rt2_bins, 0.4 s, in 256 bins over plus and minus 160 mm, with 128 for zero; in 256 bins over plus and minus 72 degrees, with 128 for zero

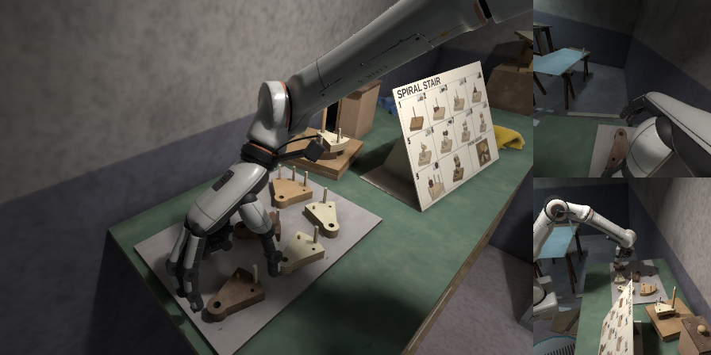R 642 163 925, -27 23 -93, 62 78 1, 114, tips 21 -1 176, 34 134 178, 9 134 177, -14 57 94, -31 56 84. Base. Camera 447 425 1349, 38 -73 -56, -89 -46 -1

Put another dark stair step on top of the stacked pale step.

0 128 127 114 128 128 128 42 128 128 128 128 128 128 128 128 128 128 128 128 128 128 128 128 128 128
